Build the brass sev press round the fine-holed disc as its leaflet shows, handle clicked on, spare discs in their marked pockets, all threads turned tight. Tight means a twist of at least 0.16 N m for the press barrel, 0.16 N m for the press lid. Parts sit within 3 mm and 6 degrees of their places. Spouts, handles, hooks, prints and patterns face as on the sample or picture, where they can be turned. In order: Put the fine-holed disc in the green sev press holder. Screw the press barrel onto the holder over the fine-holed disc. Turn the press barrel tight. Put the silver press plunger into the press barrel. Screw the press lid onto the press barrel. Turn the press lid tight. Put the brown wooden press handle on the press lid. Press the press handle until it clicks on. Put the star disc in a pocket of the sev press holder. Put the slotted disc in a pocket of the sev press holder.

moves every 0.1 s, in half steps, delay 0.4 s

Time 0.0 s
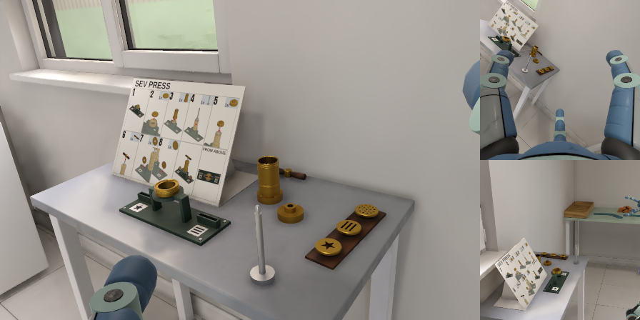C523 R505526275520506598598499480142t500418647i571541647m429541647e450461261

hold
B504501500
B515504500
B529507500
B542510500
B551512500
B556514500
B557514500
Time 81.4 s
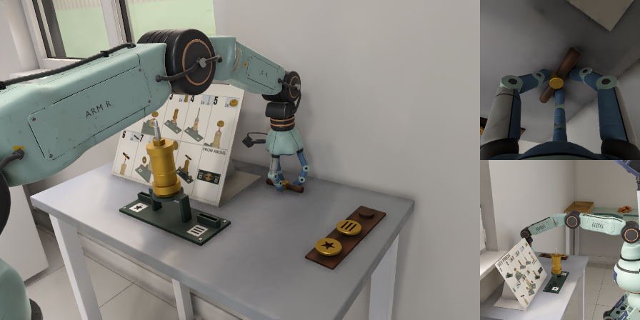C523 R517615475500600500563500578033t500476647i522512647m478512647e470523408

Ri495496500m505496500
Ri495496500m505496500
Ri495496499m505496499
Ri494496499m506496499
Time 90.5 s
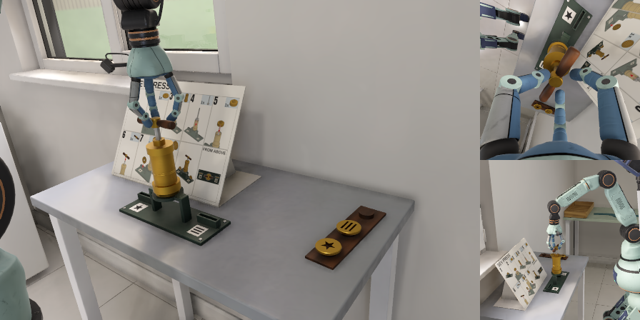C523 R448557449499600499560502580035t500475647i522512647m478513647e431456373

Ri494497500m505497500
Ri494497500m505497500
Ri494497499m505497499
Ri494496499m505497499
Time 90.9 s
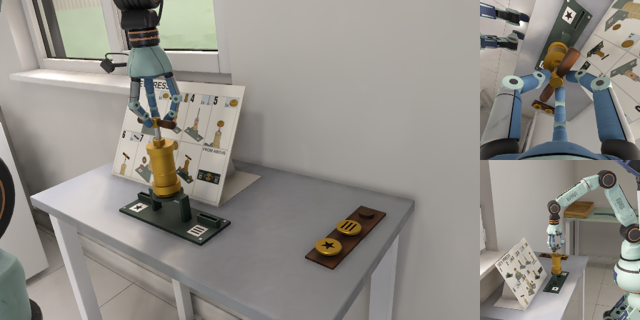C523 R448557449499600499560502580025t500475647i516509647m484509647e431456373

Rt500502499i497498498m502499499
Rt500508497i492495495m507496496
Rt500513495i487492491m513492492
Rt500515494i483490489m516490489
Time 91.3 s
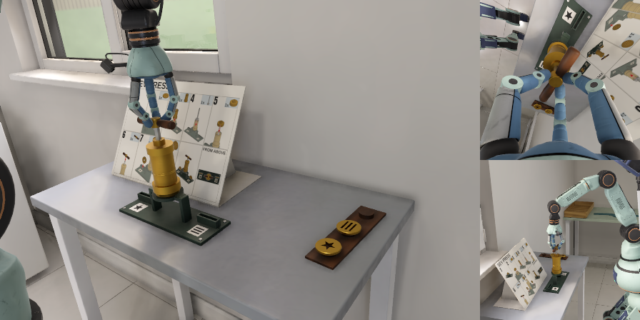C523 R448557449499600499560502580017t500475647i510506648m489506647e431456373

R500496500500502500500
R500486500i485490490
R498476500
R498472498502500500500m514490491
R500474498
R500482500
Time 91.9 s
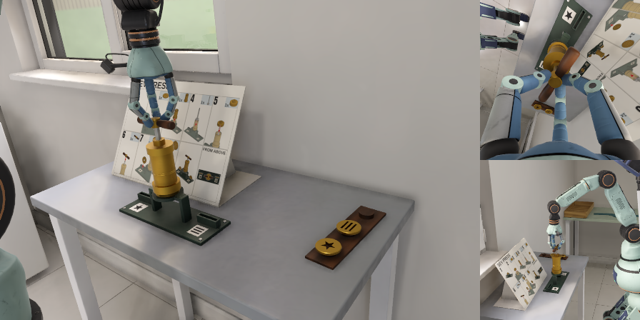C523 R448557449499600498561502579013t500476647i508506646m492505646e431456373

hold
Rt500515494i486489490
hold
R500502498
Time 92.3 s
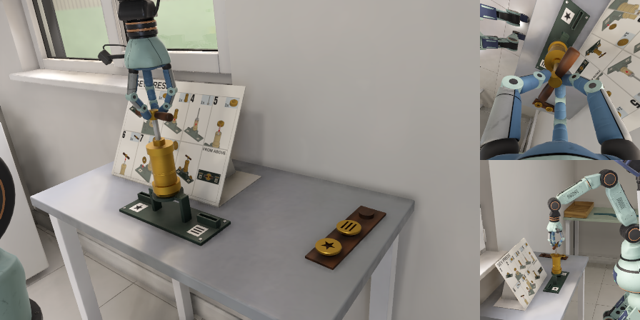C523 R448552449500600499561501579013t500476647i508505646m492505646e430455371

R500512500500498500500
R500522500
R500526500500498500500
R500520500500496500500i487489490m513489490
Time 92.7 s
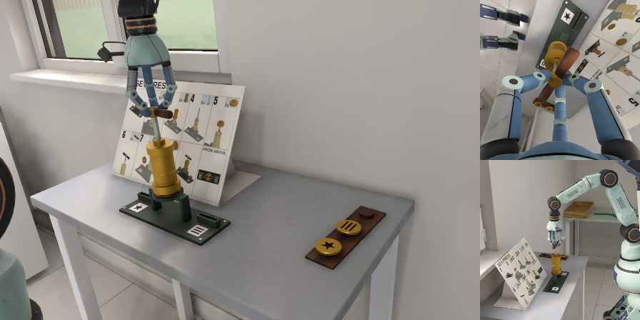C523 R448552449499600499561501579013t500476647i508505646m492505646e430455371

R500510500
hold
hold
R500498498t500513495i488490492m512490492
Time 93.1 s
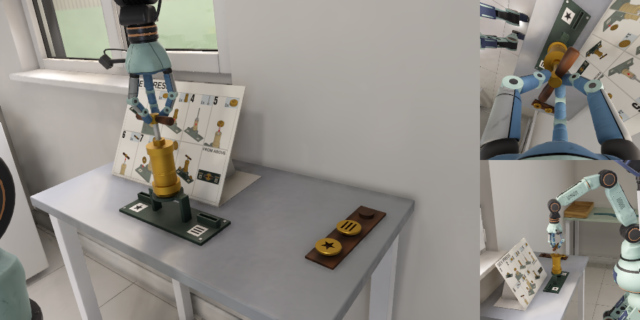C523 R448556449499600499560501580013t500476647i508505646m492505646e430455372

R498500496t500506498i494495497m505496497
Rt500499500i501500500m499500500
R495498494t500497500i502501500m498501500
R497488494t500495500i504502499m497502499
R498472496t500490500i516508499m485507499
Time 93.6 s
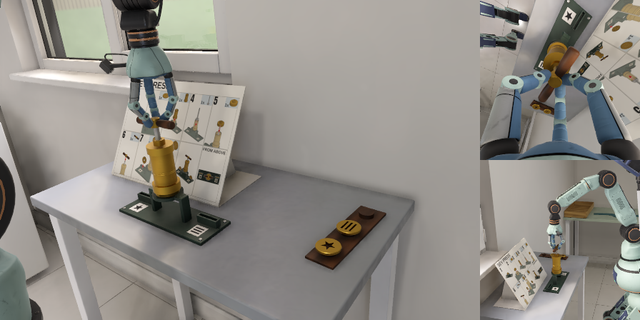C523 R448557449499600499559501581013t500476647i508505646m492505646e430456373

R498454498t500495500i517508498m484508499
R500442500t500501500i513506500m487506500
R502450500t500505500i504502501m495502501
R500466500m500500501
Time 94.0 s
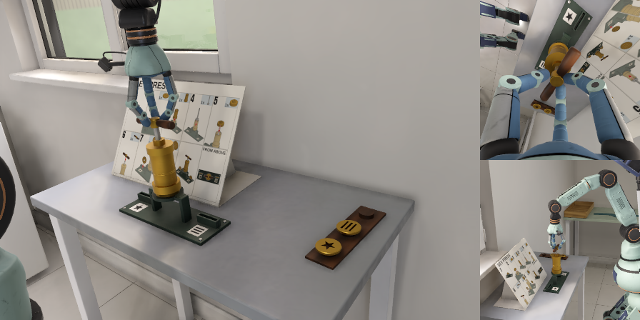C523 R447556448499600499559501581022t500472647i512508647m488508646e430455372

R500484500i498499500
hold
hold
hold
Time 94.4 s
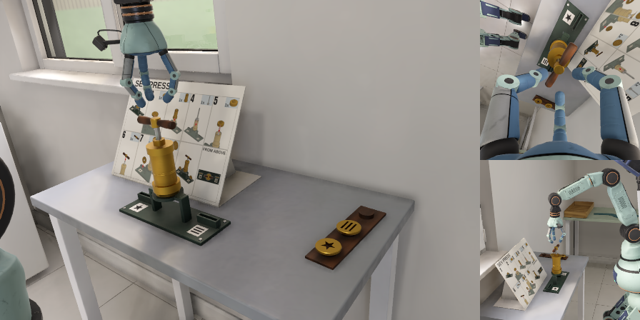C523 R447545448500600500559501581043t500471647i526515647m474514646e429453368

hold
B499499500
B492495500
B481487500
B472479500
B468476499
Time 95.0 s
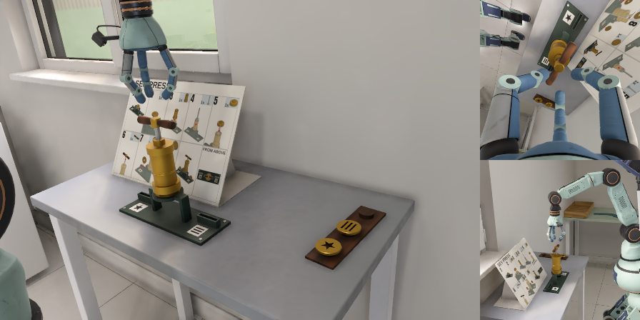C523 R447544448499600499559501581040t500472647i524514646m475514647e429453367

B472480499
B483488500
hold
hold
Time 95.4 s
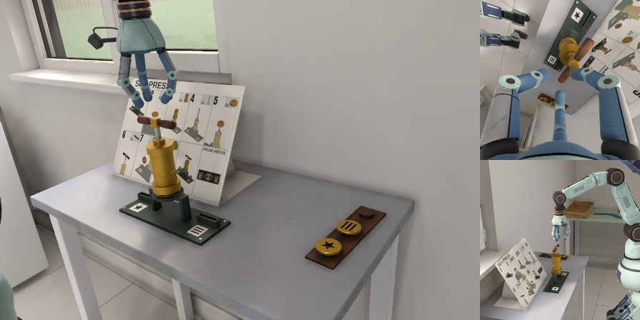C523 R449544437500600499559501581040t500472647i524514646m475514647e430453359

hold
hold
hold
hold
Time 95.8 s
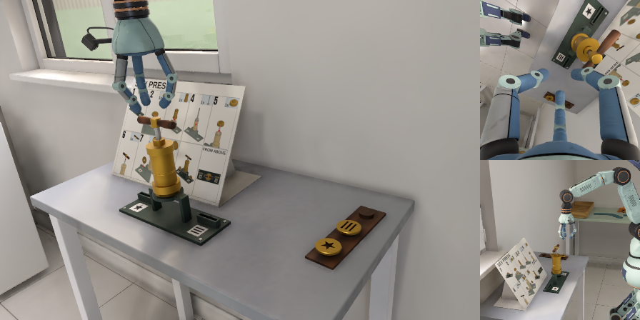C523 R450544429499600500559501581040t500472647i524514646m475514647e431453349

hold
R510504497502490496500t500494500i505503500m496503500
R521508492505478491500t500487500i511507500m489507500
R537514486509460485500i511506500
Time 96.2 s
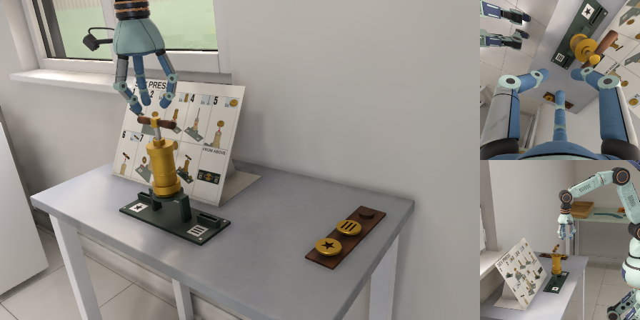C523 R450544430499600499559501581040t500472647i524514646m475514647e431453350

R549520483512444477500
R558526478509434473500
R562530476507428469500
R562532478503426468500
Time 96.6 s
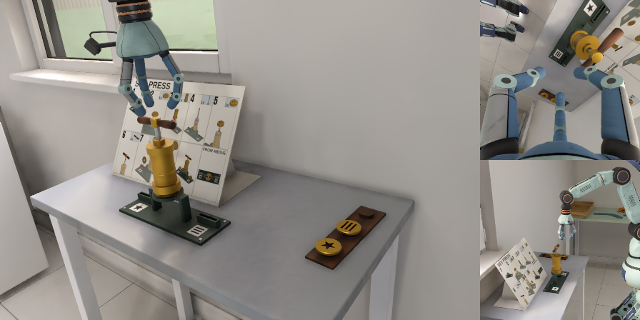C523 R453545429504600502549496587056t500464647i531518647m469518647e431453348

R562534478499426466500
R562540480495426466500
R560542480493426467500
R560544480491426467500
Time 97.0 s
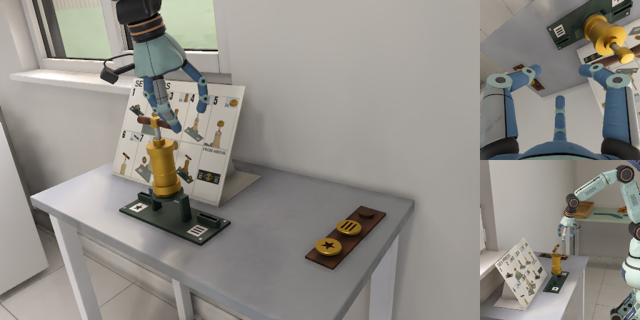C523 R466551425519597515499485599066t500459647i536520647m465521647e431450342

R558546480489428469500
R558548480487428467500
R558548480487430467500
R558548480487430469500
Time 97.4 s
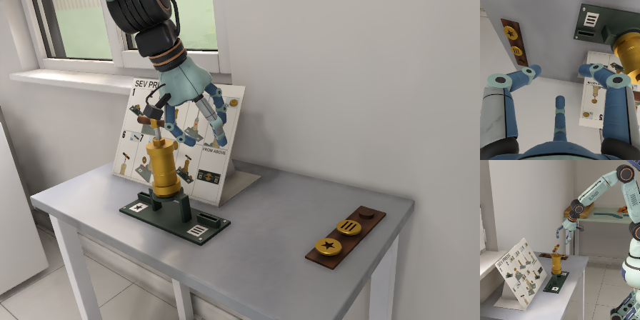C523 R480560420531592526443496582066t500459647i536520647m464521647e432450340

R560546480489432469500
R560546480489434469500
R560546480489434469500
R562544480491436469500
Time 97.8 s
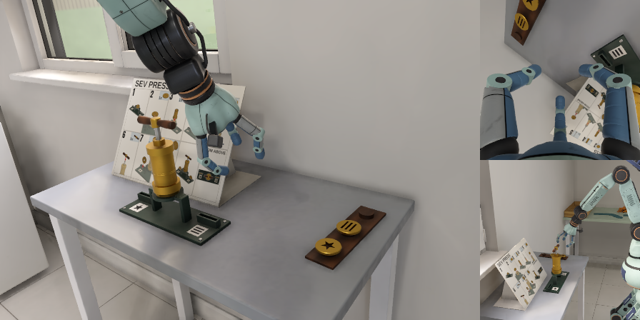C523 R492570416535587535411519541066t500459647i536520647m464521647e437452343

R562546478495436466500
R560546478497438466500
R560546480498438464500
R562548480500438464500
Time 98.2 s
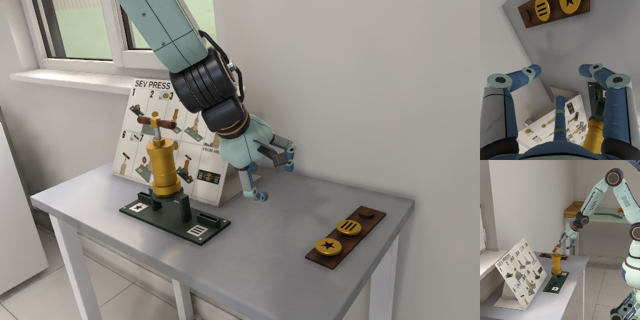C523 R505581412533583546409541491066t500459647i536520647m464521647e447456348

R560550478504440461500
R554544480506446463500
R549538483507454465500
R537530488507466473500
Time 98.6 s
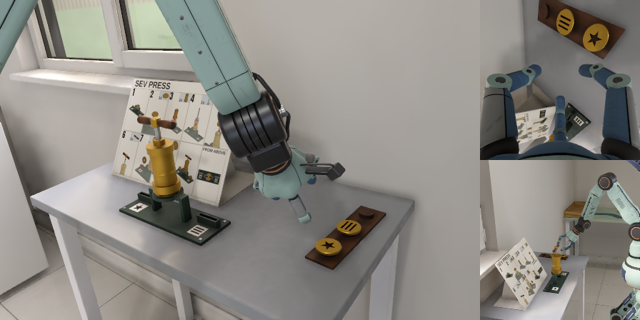C523 R518591408528576559436560452066t500459647i536520647m464521647e462464351

R523520492506478483500
R510508495503490492500
hold
R500500500
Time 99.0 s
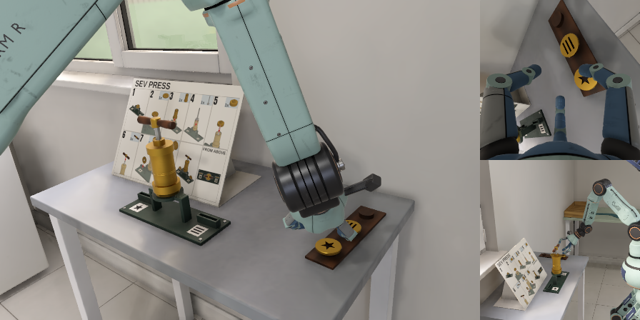C523 R529600405521567571475574438066t500459647i536520647m464521647e479477350

hold
hold
hold
Rt500505502
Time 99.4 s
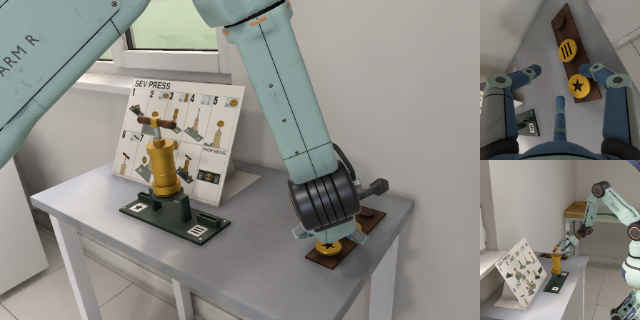C523 R531601404519564574483577438066t500459647i536520647m464521647e484481349

Rt500504502
Rt500504502
Rt500504502
Rt500504502
Rt500505502
Rt500507501
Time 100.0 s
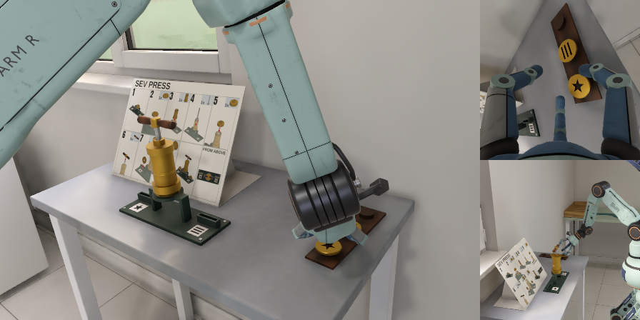C523 R531601404520564574483577438064t500462648i536520647m464521647e484481349

Rt500509500
Rt500510499
Rt500511498
Rt500511498
